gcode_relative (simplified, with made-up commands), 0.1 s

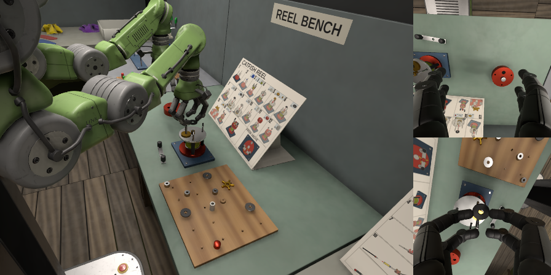R 454 118 164, 0 -1 -100, -95 -33 0, 23, tips 19 -21 131, 18 18 131, -18 13 129, -18 -13 129. L 444 373 199, 0 0 -100, -1 100 0, 126, tips 18 74 147, 18 -74 147, -18 -74 147, -18 74 147. Base. Camera 191 -527 588, 38 73 -57, 90 -42 6

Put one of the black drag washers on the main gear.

T1 G91 G1 X-2.6 Y10.5 Z1.0 A-0.2 B0.0 C7.3 S8.4
